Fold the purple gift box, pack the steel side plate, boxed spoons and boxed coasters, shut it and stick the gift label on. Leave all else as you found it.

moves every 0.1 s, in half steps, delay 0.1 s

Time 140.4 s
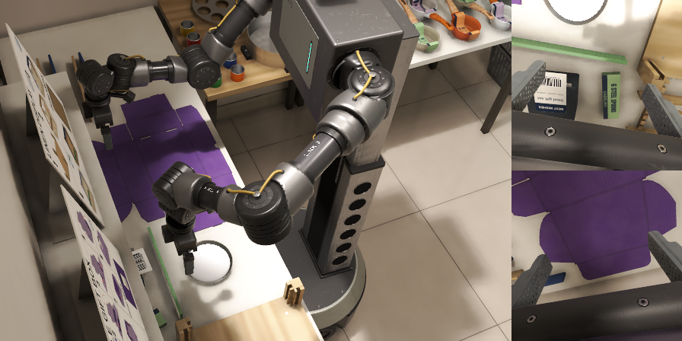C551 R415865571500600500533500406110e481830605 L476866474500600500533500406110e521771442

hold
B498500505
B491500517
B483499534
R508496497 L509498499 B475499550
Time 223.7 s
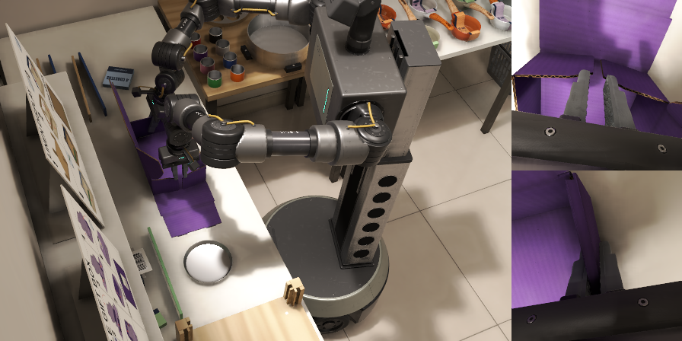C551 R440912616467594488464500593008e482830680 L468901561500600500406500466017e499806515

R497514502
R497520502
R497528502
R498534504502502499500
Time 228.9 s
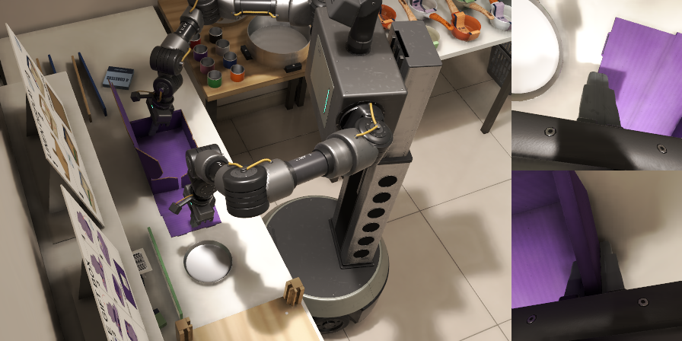C551 R440916616470595490465499594010e482832677 L481909521487599498461497592000e513805479

hold
hold
hold
L498526497496500498500
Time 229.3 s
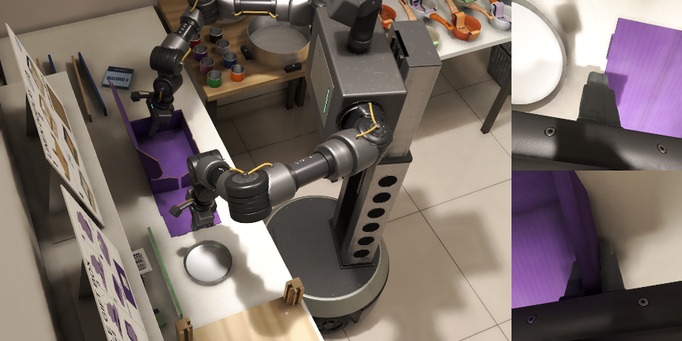C551 R440916616470595490465499594010e482832677 L481910520486599499465496594000e514807477

L499546498492498496500e484540516
L498546501492498496500e486548512
L495530503
L493514505
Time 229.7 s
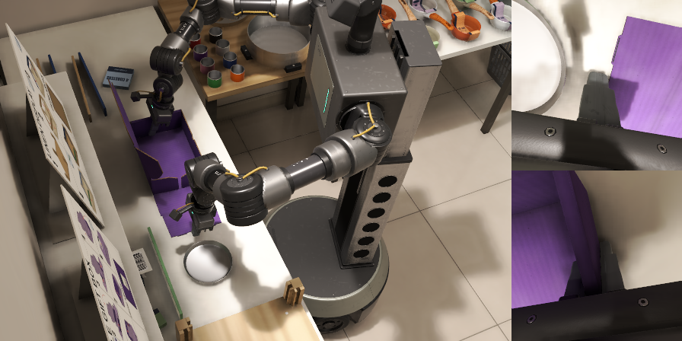C551 R440916616470595490465499594010e482832677 L482917520488599495464501593000e512813479

L494508509
L491502511
L492500510
L493494507
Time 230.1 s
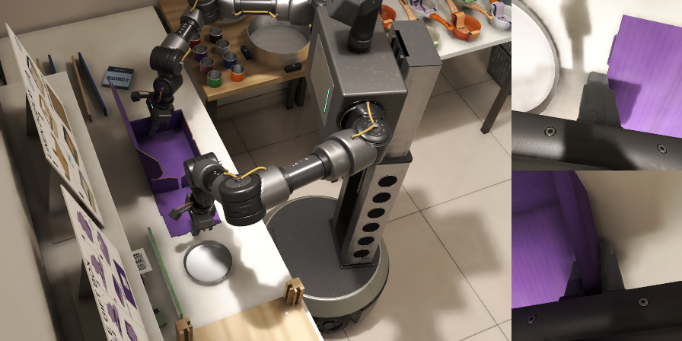C551 R440916616470595490465499594010e482832677 L481918521488599494464501593000e511815480

L493482507
L492464513
L487450521
L483442536
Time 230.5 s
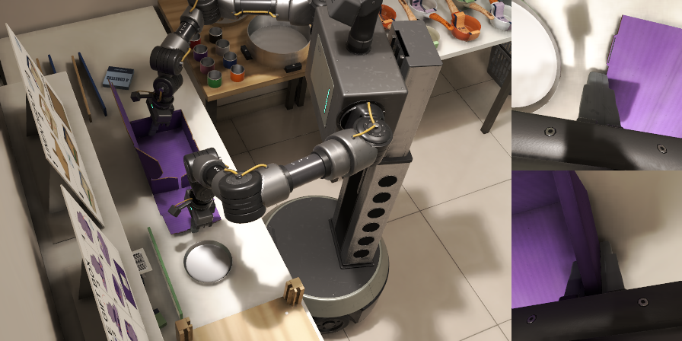C551 R440916616470595490465499594010e482832677 L481913522488599494464502593000e511812481

L478444549
L474452561
L472466565
L478486549
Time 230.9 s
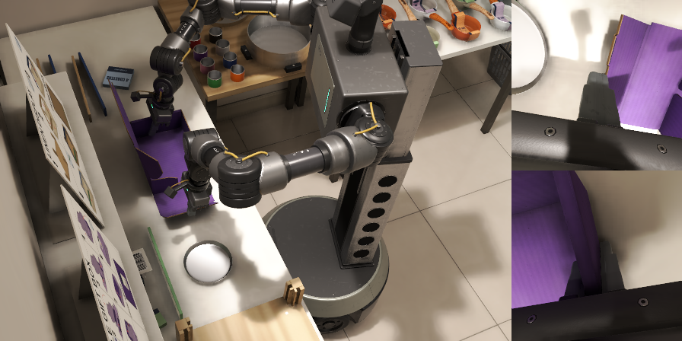C551 R440916616470595490465499594010e482832677 L478901530488599493464502593000e509804486

L487500523
hold
hold
hold
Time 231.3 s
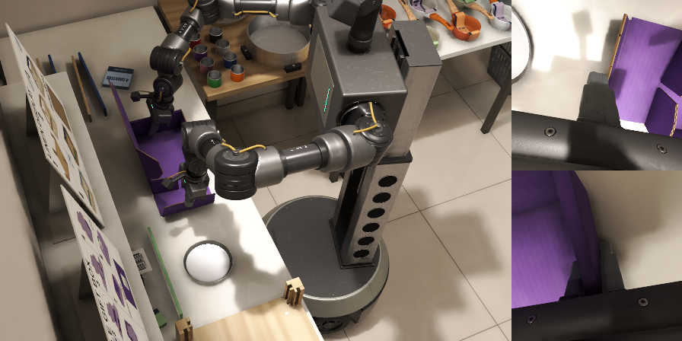C551 R440916616470595490465499594010e482832677 L476900534488599494464501593000e507803490

L492534510503500493500
L490564517505500489500
L490584517505500487500
L491580511505500489500e488552518
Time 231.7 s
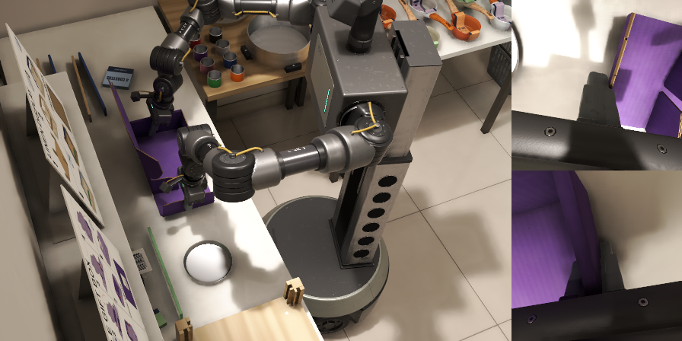C551 R440916616470595490465499594010e482832677 L475907536492600496464500593000e505808492

L493574505
L492538506
L492514510
L491504516
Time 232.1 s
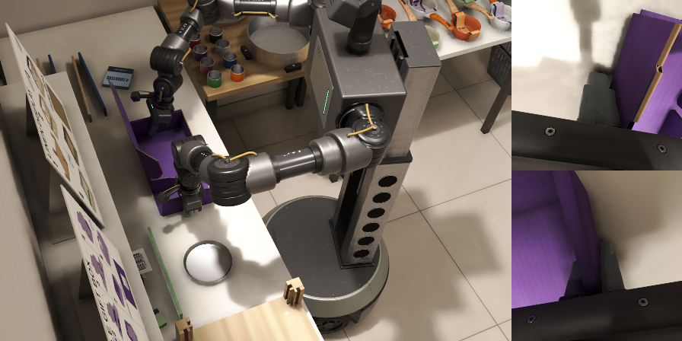C551 R440916616470595490465499594010e482832678 L475918537496600498464500593000e504816495

L490494514503500501500
L493484512508500504500
L494472509515500511500
L492464513521500520500
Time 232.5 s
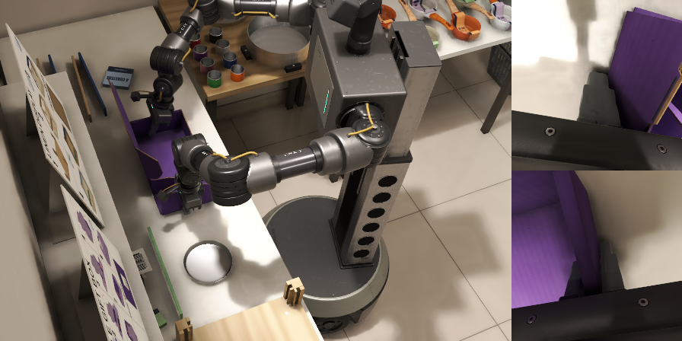C551 R440916616470595490465499594010e482832677 L474916539493600501464496593000e504816494

L489456520523498523500
L488454525527498525510
L486458529527498525500
L486466529527496525522
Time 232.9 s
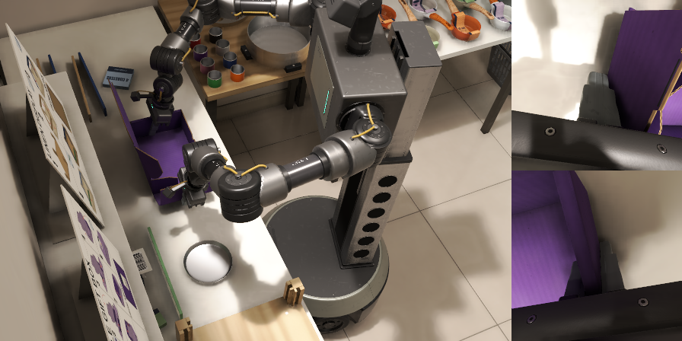C551 R440916616470595489465500594010e482832678 L473907542477596517465475590003e510813482

L485476535529496524500
L486490529529494524514
L500516490526494524500e558550429
L518540449522494521513
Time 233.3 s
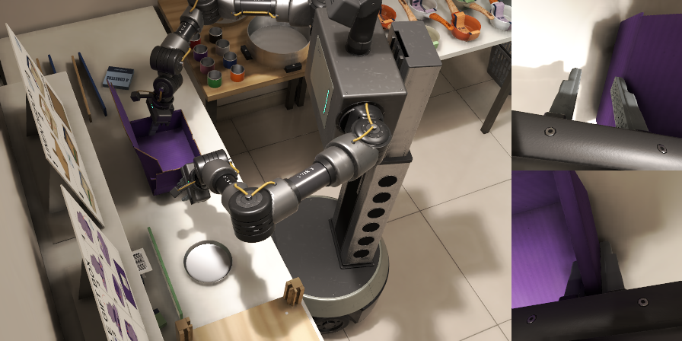C551 R440916616470595489465500594010e482832678 L471903548460585533468453582036e517818472

L525540430520494518500
L522522434517494515514
L516500445518496512500
L512488458516498509500
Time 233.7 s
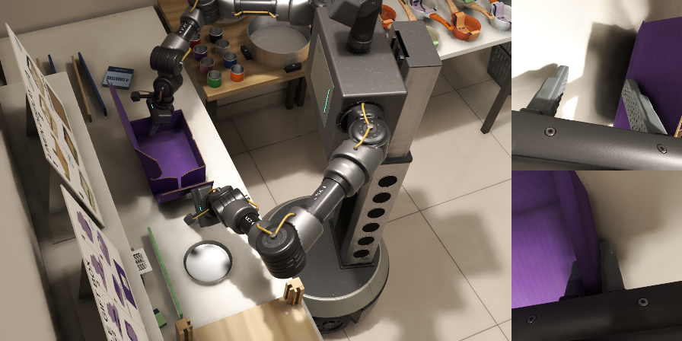C551 R440916616470595490465499594010e482832678 L476908535448575542472439574062e534829455

L506490474511500505500
hold
hold
hold
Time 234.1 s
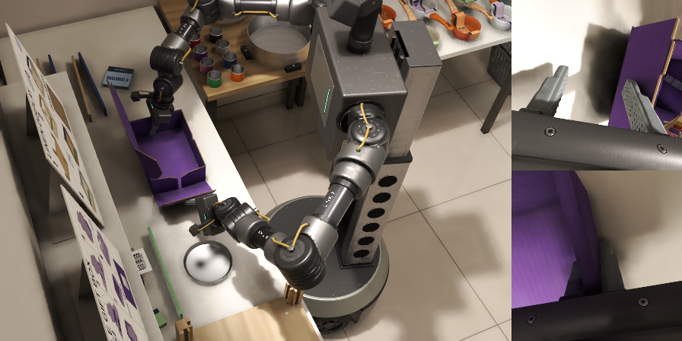C551 R440916616470595490465499594010e482832677 L478906530446570546474434570062e545831449

hold
hold
L497504502
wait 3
R494528502496500508490 L504488531508498502514
L510474561516498506517
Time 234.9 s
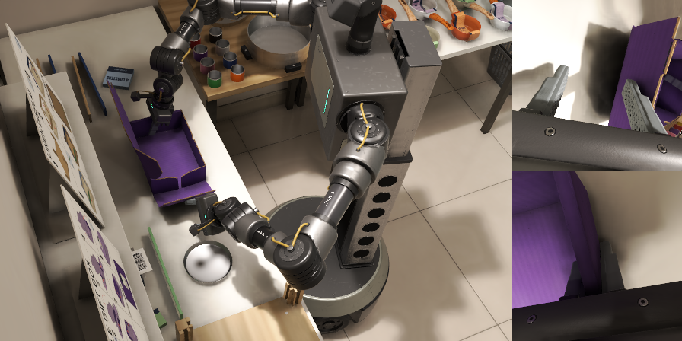C551 R440916616470595490465499594010e482832677 L478906530446570546473434570062e545831449

R494526502 L498474582519498506500
R494524502 L477482583515500504503e452518533
L468490577e437506543
L469490568499500498490
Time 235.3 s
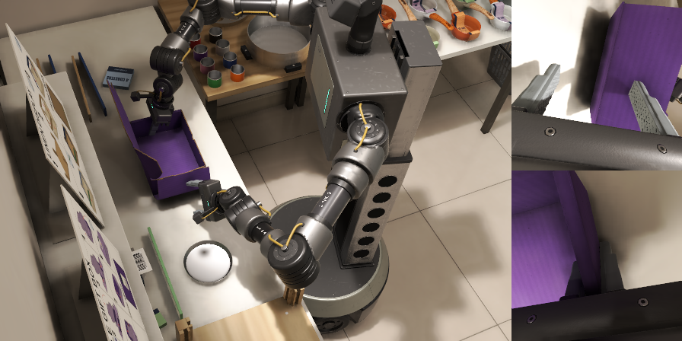C551 R440916616470595489465500594009e482832678 L478901544443563553475425562079e540834452

R494524502 L470488566491500497500
L470488569487502495494
L473494560484502494500
L477502547485500493497
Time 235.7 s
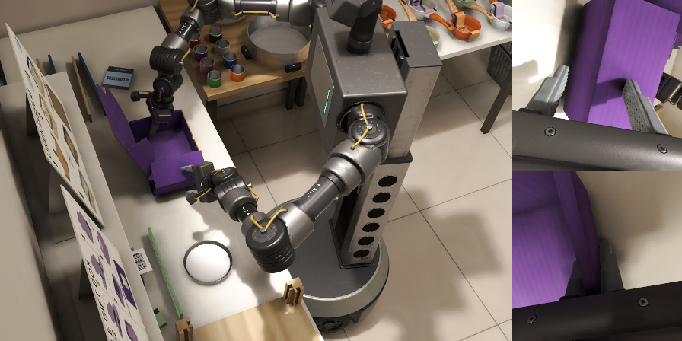C551 R440916616471595490465499594009e482832678 L473898556443565551474427564063e527832462

L482508534482500491500
L484516523476500490495
L482522517469502487500
L482528510463500484491e436444597
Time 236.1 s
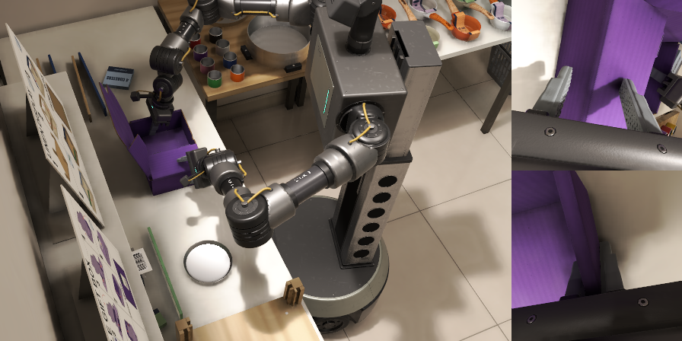C551 R440916616471595489465500594009e482832678 L470898564447573543471437572055e515825475

L483530504457500483500e440444611
L484532499454500483489e444450621
L485534493454500483500e455466618
L483534492457498483496
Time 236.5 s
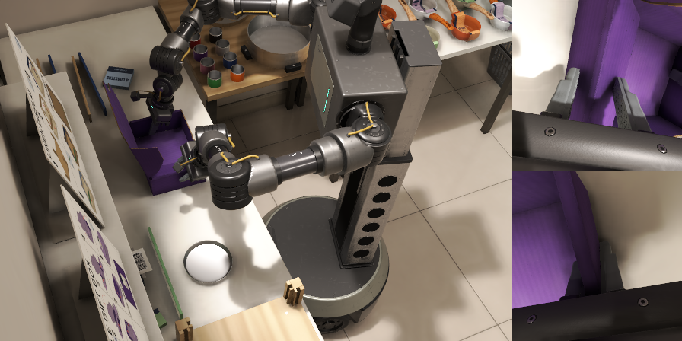C551 R440916616471595489465500594009e482832677 L468903565455587521467462586036e503815495

R494524502497500509500 L485542493461498485500
L487544495463498489491
L492534491470500491500
L492522491481500494483
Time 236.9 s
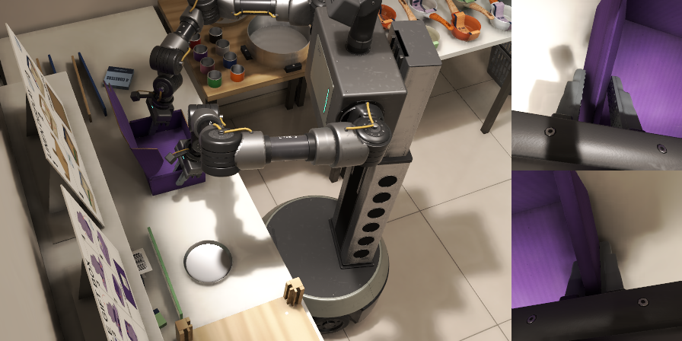C551 R440916617470595490465499594009e482832677 L466910564464593496463490593025e498813516

L495516486491500494500
L496508491499500498493
L497506492500500500495
L495506493500498500495
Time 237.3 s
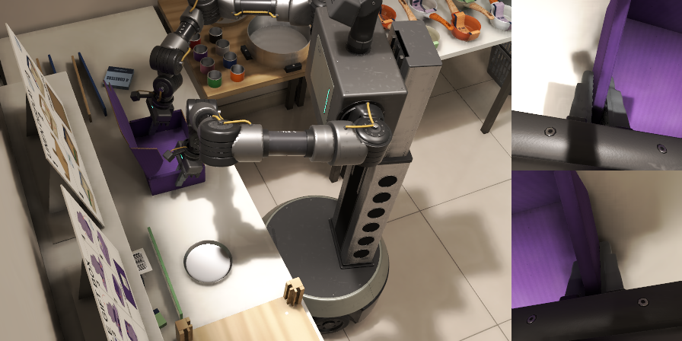C551 R440916617470595490466499594009e482832677 L466911562467594488464499593010e497813521

L495506493500498500495
hold
hold
hold
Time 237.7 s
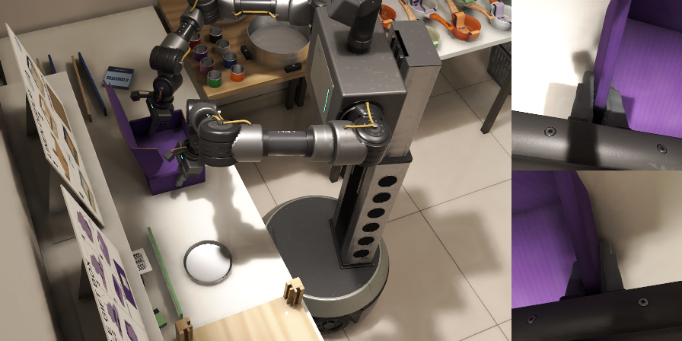C551 R440916617470595490466499594009e482832677 L466911562467594488464500593008e497813521

hold
hold
L494512495500498500509
L494520495
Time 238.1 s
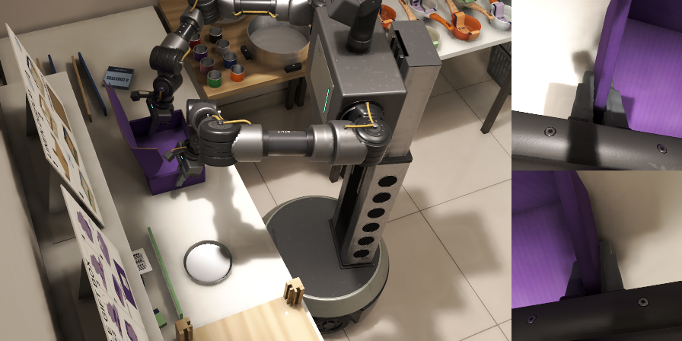C551 R440916617470595490466499594009e482832677 L466911562467594487464500593008e497813521

L495528493
L495534493500498500509
L498538494
L500534493
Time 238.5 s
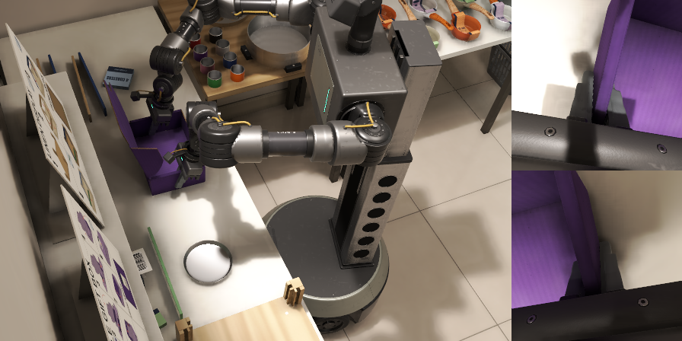C551 R440916617470595490466499594009e482832677 L465914562466593487464500593010e497816521

L499536491
L497538492
L496536491
hold
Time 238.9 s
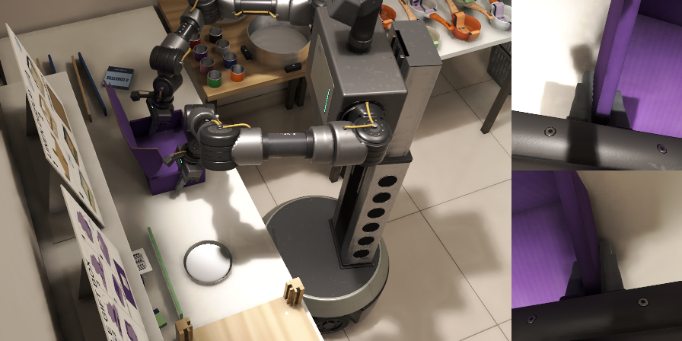C551 R440916617471595490466499594009e482832677 L466916562470595489464500593010e497817521

hold
R494516499497500509519 L494518495496500508518
R496508501 L494504499
R496502501 L496496501
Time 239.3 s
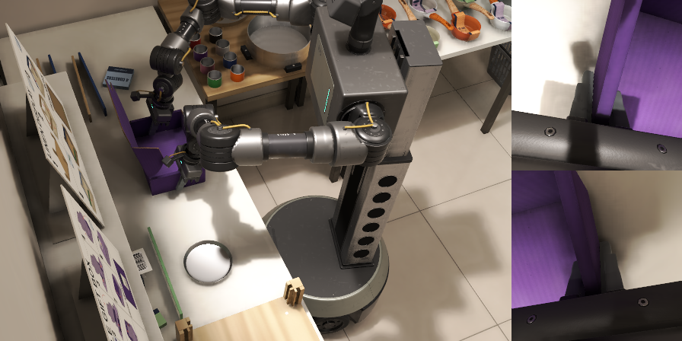C551 R440916617470595490466499594010e482832677 L466916562471595489464500593010e497817520

R497494499 L497488502
R506470501 L506466501
R515442504 L513438501
R519418506 L519416499e507430495
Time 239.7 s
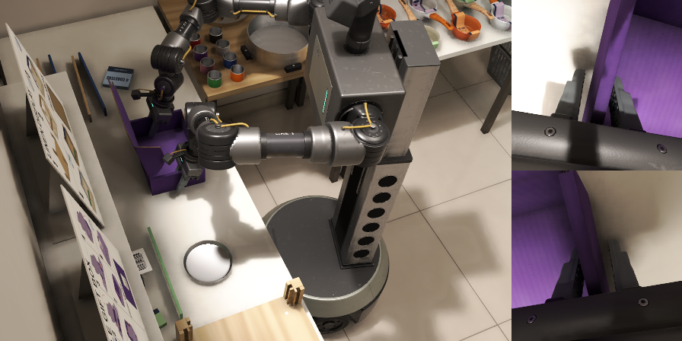C551 R440914617468594489465499594028e482831679 L466913562468594488464500593028e497815521

R522408507e500428517 L521410498e511418498
R530402511499502496500e502398511 L524404489503494501500e517414479
R540398519502506489500e508378509 L527402472507488500500e527408458
R557400526503510483500e517372508 L535414442514482500500e537418424
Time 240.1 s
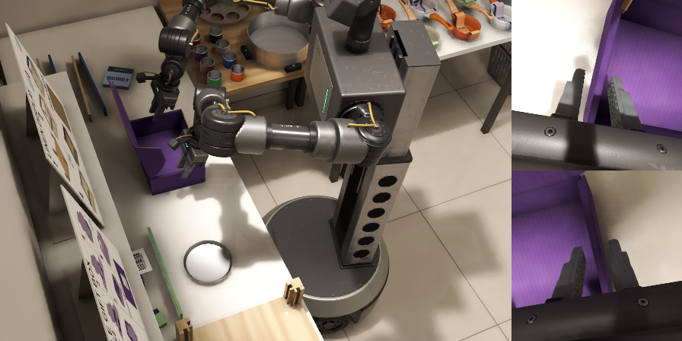C551 R445896619467594488466500594028e482816683 L470895562467594488463499593028e499800519

R575408531504512478500e527372511 L546432418516480499497
R590430540506514477500e532390515 L557462396518476498500
R602454546507514476500e533416523 L562486385519476496500
R612480554506514474500e528452534 L561502381519474496500
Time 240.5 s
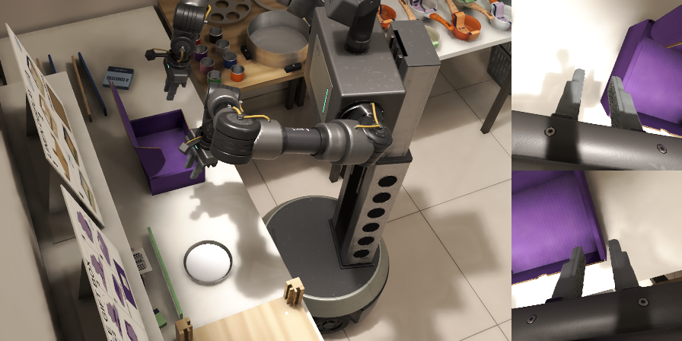C551 R459878625478597493473501596028e487792686 L479881547468594493450490586025e508786499

R618492555506514474500e524472539 L561502381519476496500
R623500559508516473500e525468534 L561502381518476498500
R618500555507514476500e526472531 L565504383518476498497
R577498535506510484500 L563516387518474498500
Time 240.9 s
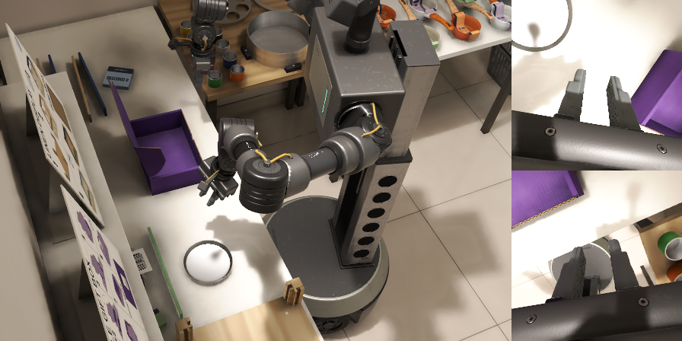C551 R481875636493600498483501599028e493783693 L491881523470595501436480574025e526790469

R533500513 L557530393519474496500
L548554404518476495500
L542574413518476495500
L542592420517476496500
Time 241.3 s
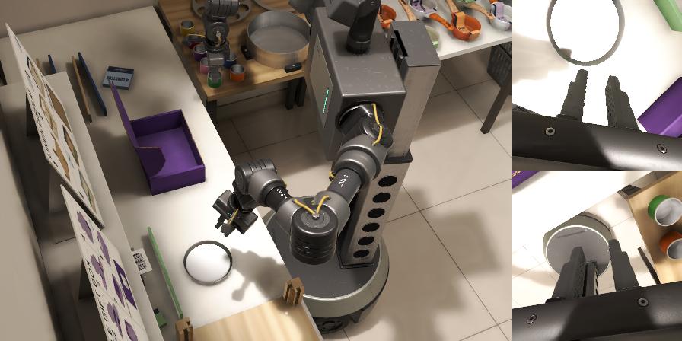C551 R492875640500600501487499599028e495781696 L502886501472596508424472559022e552802446

L539592430517476496500e591562467
L526562453
L509524482504494499500
L500504500
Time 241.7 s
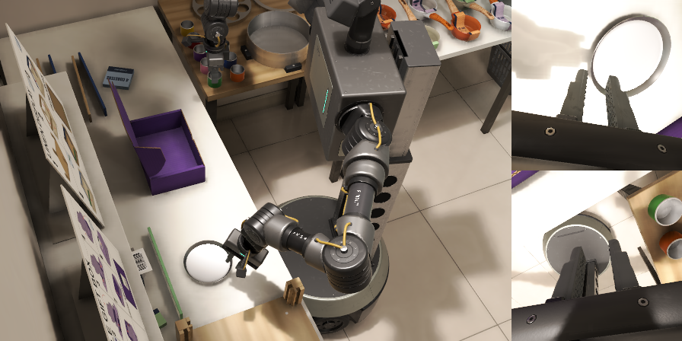C551 R492875640500600501487499599028e495781696 L510903487473595515416469544022e570814438

hold
hold
hold
hold
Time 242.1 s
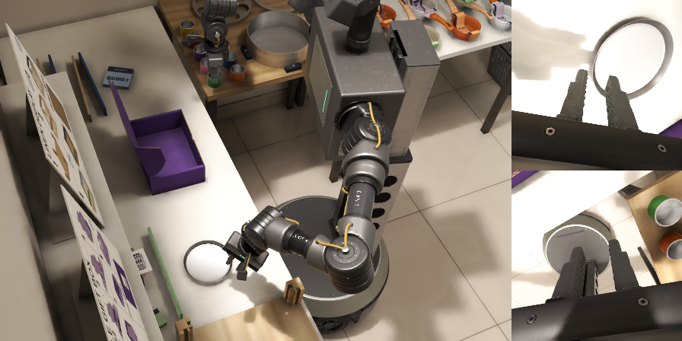C551 R491875640500600501487499599028e495781695 L510904487473595515415469543022e571815438

R503498501 L503498501
R506496501 L503496501
R506496501 L503496501
hold
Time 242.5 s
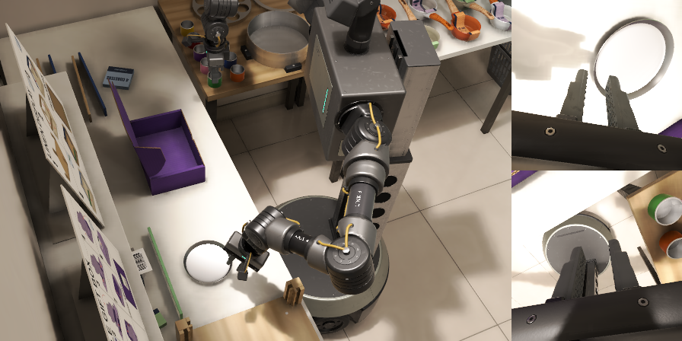C551 R492875640500600501487499599028e495781696 L510903487473595515415469543022e571815438

hold
L500500500
hold
L498508501
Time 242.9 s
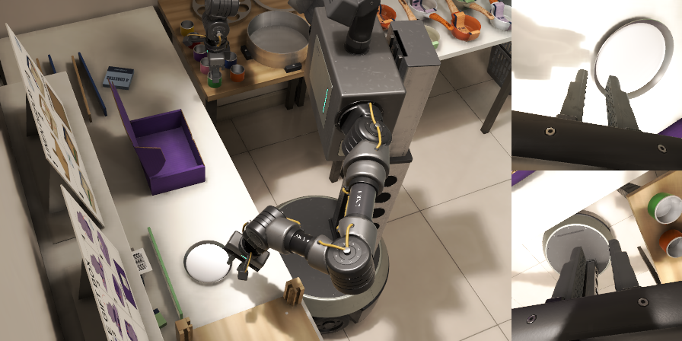C551 R492874640500600501487499599028e495781696 L510903487473595515415469543022e571815438

L494530502
L491550504497500499500
L486552505
L487544506
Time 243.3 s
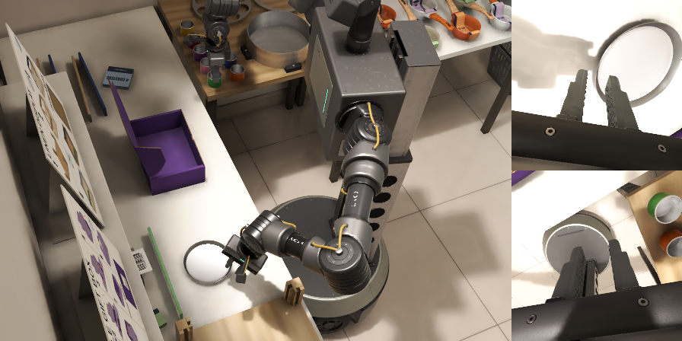C551 R492874640500600501487499599028e495781696 L509910488473595514415470544022e568816439

L491538504
L493528505e491524504
L497514502e499516498
hold
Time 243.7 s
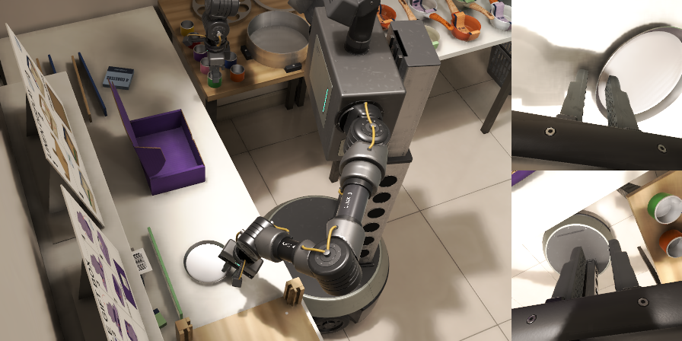C551 R492874640500600501487499599028e495781696 L507917489473595514415470544022e564820440

L500502500
L500502500500500500478
hold
hold
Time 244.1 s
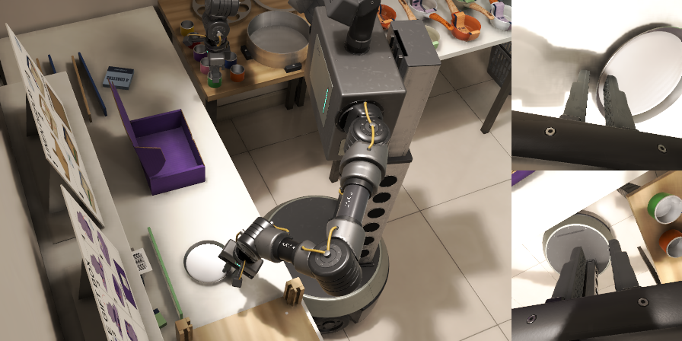C551 R492874640500600501487499599028e495781696 L507917489473595514415470544011e564821440

hold
hold
hold
L500486500
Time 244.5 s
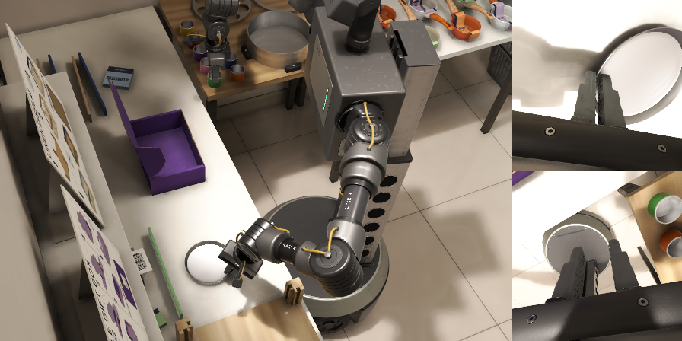C551 R492874640500600501487499599028e495781696 L507917488472595514415469543005e564821440

L500468500
L501440502
L500418507
L494398526
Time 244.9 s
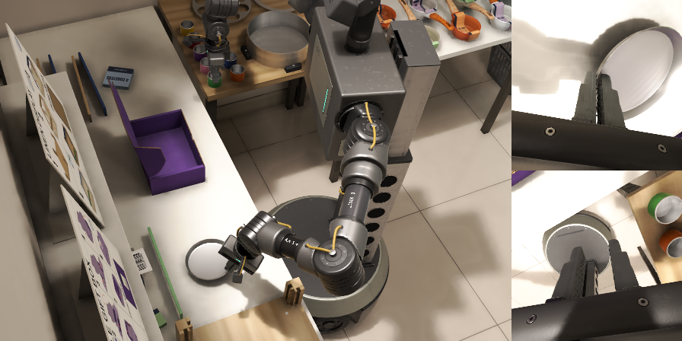C551 R492874640500600501487499599028e495781696 L507909489473595514415470544004e566819439

L489392548e467444515
L485396573499502498500
L482408590
L478432610
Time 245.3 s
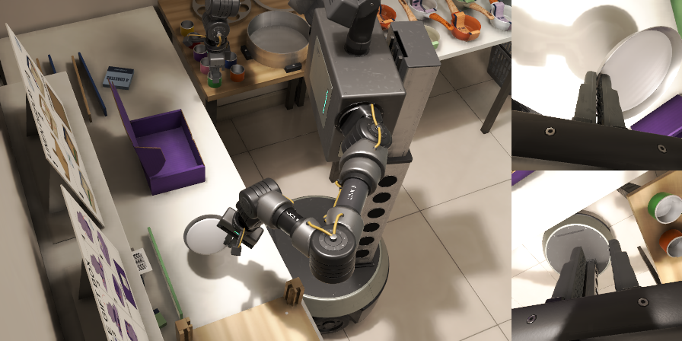C551 R492874640500600501487499599028e495781696 L505889499473595513415470544004e560809442

L477458622
L477482632499502498500e364448595
L476494638e364458613
L477498640502502499500e377468625
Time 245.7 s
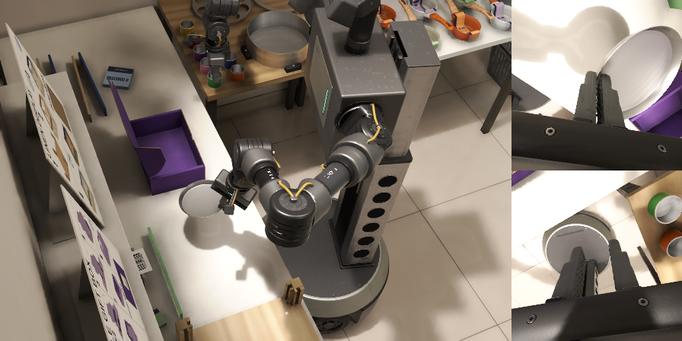C551 R492874640500600501487499599028e495781696 L501881523475596512415472545004e537797456

L477500640502502499500e393474634
L477498640
L477500640500502500500
L478498638500502500500
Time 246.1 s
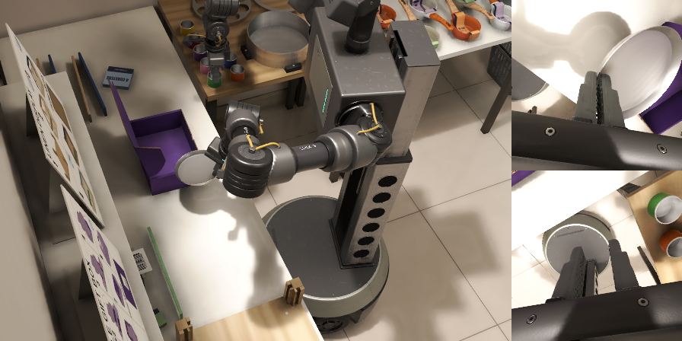C551 R492874640500600501487499599028e495781696 L496881552476596513415473546004e514791484

L477500637
L477498637e463498637
L476500635502502499500e474500632
L472500621
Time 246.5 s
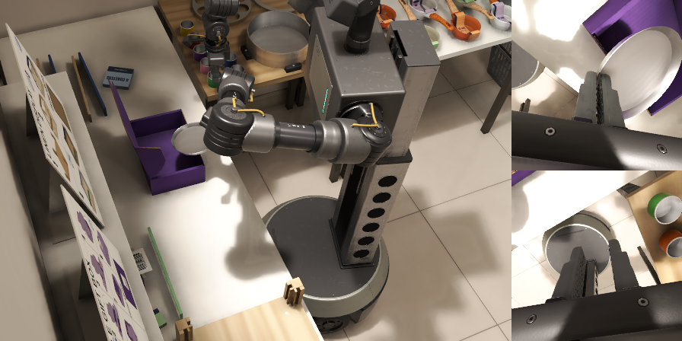C551 R492874640500600501487499599028e495781696 L491882580477596512415474547004e503790513

L466504596500502500500
L451510546
L434516492500502500500
L419522439
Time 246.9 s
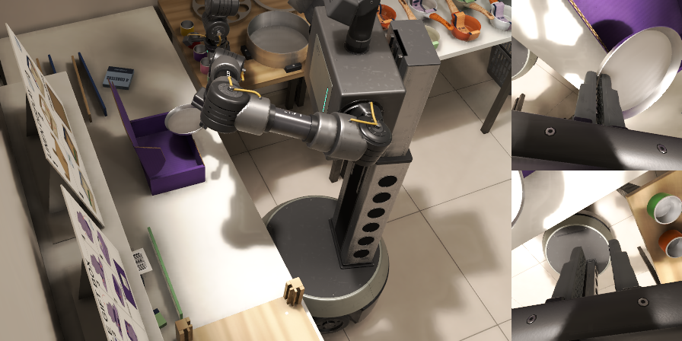C551 R492874641500600501487499599028e495781696 L483883596478597512416475548004e500792531

L419524413
L445516434
L478506471
Le502494499
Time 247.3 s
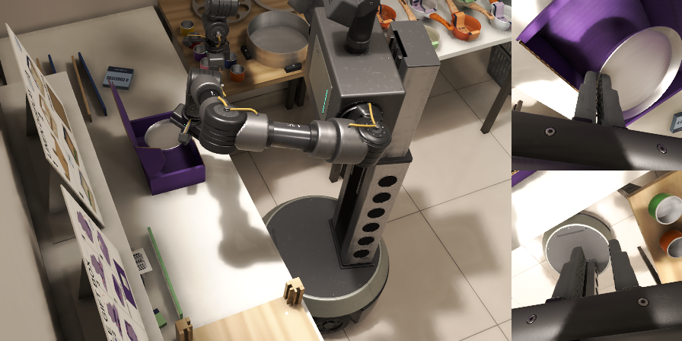C551 R492874640500600501487499599028e495781696 L470887583479597513416475548004e499797520

hold
hold
hold
hold
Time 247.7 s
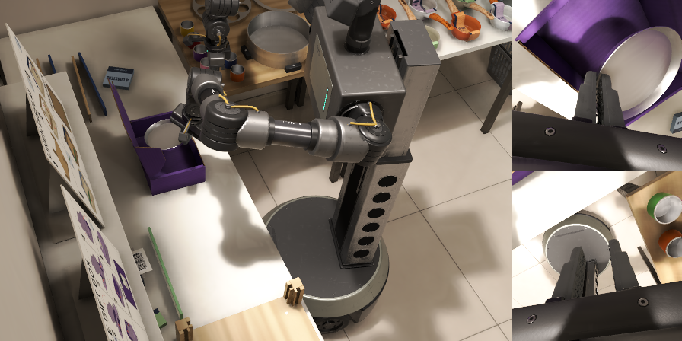C551 R492874640500600501487499599028e495781696 L470887583478597512416475548004e500797520

hold
L500498500
L500498500
hold
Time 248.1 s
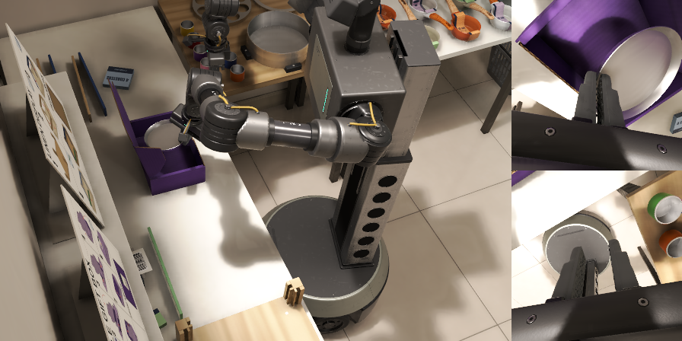C551 R492874640500600501487499599028e495781696 L470887583478597512416475548004e500797520

hold
L500528500497500492500
L500554500493500486500
L500570500491500484500
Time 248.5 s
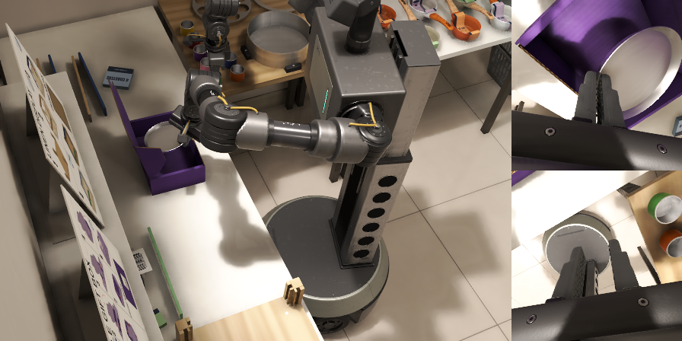C551 R492874640500600501487499599028e495781696 L470890583482598511415479548004e499798521

L497564499494500487500
L499552498495500493500
L502540499
L502536499500500500500
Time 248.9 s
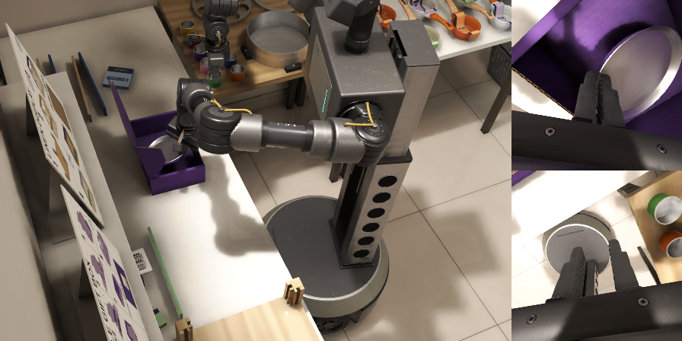C551 R492874640500600501487499599028e495781696 L470903583489599506414487549004e497807526

L500536500
L500536500
L502538499e498520508
L502540499
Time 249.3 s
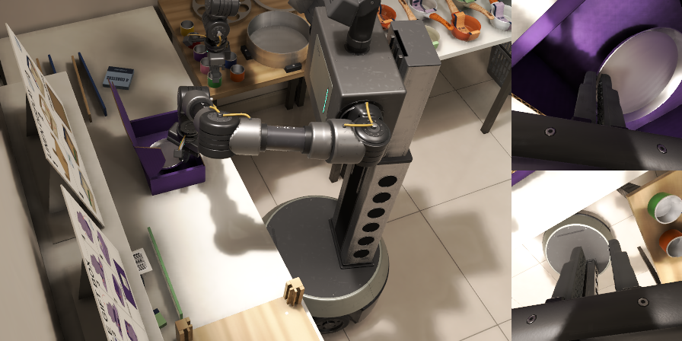C551 R492874640500600501487499599028e495781696 L470909583488599507414486549005e497812527

L502538499498500497511
L500524500
L500510500
hold
